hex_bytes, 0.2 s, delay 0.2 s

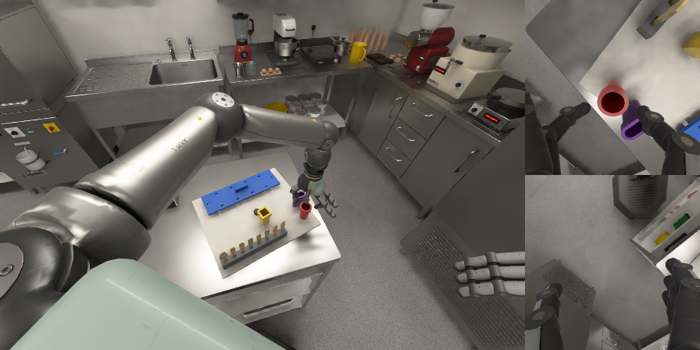R 413 385 81, 0 100 0, -90 0 43, 126, tips 0 -75 145, 23 74 147, 0 74 147, -23 74 147. L 165 643 453, 2 100 -2, -90 3 42, 58, tips 0 39 145, 23 -100 131, 0 -36 146, -23 -98 133. Base. Head 25 47. Camera 752, 0 74 68, 100 0 0

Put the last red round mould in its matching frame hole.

8008008008008008000008008008008008008008008008008008008008007FC850800800800A6D8007DC7FC8008008008008327FD800800800800800800800800
